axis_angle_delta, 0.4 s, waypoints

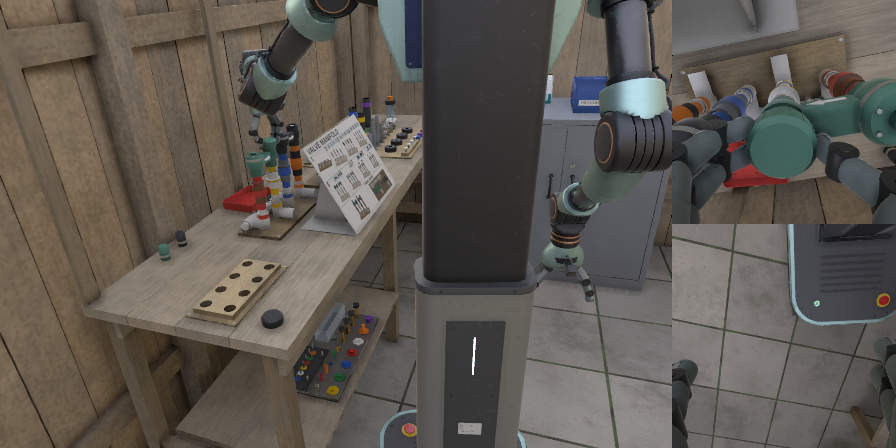R 119 -236 750, 0 0 -100, 0 100 0, 126, tips 0 -75 146, 12 74 147, -12 74 147. L 519 532 1049, 1 0 -100, -87 49 -1, 40, tips 0 28 144, 12 -29 146, -12 -28 146. Base. Camera -893 129 1451, 89 13 -43, 11 -99 -8

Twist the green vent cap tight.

right position: 0.0 0.0 0.0; rotation: 0.66 -0.75 -0.04 0.1
left position: 0.1 0.0 -0.3; rotation: 0.00 0.01 -1.00 54.2; gripper: 2.5; thumb: 0.0 -3.5 -1.6; index: 0.0 2.9 -1.0; middle: 0.0 2.7 -1.0
base: 0.0 0.0 0.0
